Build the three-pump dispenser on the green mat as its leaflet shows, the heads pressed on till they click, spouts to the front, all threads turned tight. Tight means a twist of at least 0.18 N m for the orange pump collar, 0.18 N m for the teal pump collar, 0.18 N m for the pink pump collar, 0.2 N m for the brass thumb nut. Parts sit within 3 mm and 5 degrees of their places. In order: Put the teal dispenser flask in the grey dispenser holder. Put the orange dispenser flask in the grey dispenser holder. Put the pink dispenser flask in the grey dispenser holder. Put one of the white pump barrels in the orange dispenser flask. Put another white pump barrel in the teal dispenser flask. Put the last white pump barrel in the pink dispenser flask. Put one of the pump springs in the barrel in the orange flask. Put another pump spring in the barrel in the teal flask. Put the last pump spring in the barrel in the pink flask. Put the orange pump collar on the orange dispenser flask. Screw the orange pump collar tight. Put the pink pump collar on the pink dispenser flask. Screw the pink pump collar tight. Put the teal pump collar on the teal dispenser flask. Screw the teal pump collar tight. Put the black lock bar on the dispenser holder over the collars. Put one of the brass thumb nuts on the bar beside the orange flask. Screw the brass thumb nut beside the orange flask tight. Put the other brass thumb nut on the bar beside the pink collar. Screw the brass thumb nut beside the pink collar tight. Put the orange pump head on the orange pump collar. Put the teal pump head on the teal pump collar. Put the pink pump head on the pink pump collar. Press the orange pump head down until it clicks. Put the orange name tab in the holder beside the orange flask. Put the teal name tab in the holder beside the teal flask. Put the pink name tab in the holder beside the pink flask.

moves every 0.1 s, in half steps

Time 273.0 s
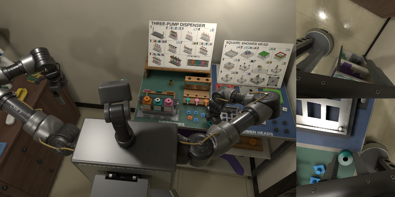C554 R578804414499600500523500403035e615700378 L374728424500600500495500600110e330654382

hold
hold
R500476500
R500450500
R498426499500498500500
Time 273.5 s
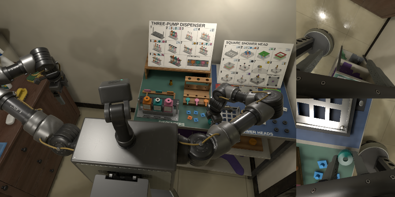C554 R578797414499600500524500403035e616697377 L374728424500600500495500600110e330654382

R498414499500490500500e509446484
R493418502500468500500
R484432505500446500500
R470438510500428500500
